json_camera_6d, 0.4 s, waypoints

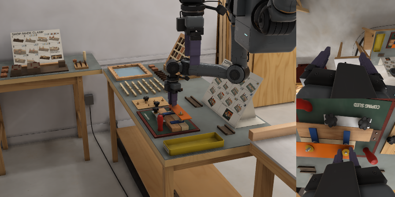R 136 23 2078, 2 93 36, -53 -30 80, 23. L 131 -126 1109, 2 93 36, -4 -36 93, 94. Base. Camera 883, -2 -93 -36
{"right": {"position": [0.136, 0.023, 2.078], "rotation": [-0.849, 0.210, -0.486, -0.528, -0.296, 0.796], "gripper": 0.023}, "left": {"position": [0.131, -0.126, 1.109], "rotation": [-0.999, 0.038, -0.031, -0.042, -0.363, 0.931], "gripper": 0.094}, "base": [0.000, 0.000, 0.000]}

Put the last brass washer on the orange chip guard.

{"right": {"position": [0.136, 0.028, 2.080], "rotation": [-0.849, 0.209, -0.485, -0.528, -0.297, 0.796], "gripper": 0.000}, "left": {"position": [0.131, -0.126, 1.109], "rotation": [-0.999, 0.038, -0.031, -0.043, -0.363, 0.931], "gripper": 0.094}, "base": [0.000, 0.000, 0.000]}
